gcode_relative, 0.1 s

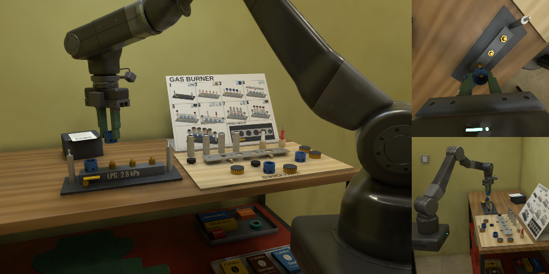R 410 543 137, 0 0 -100, -51 -86 0, 31. Base. Camera -409 337 325, 97 -6 -24, -6 -100 -1

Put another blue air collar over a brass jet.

G91 G1 X0.0 Y0.0 Z0.0 A0.0 B0.0 C0.0 S0.0
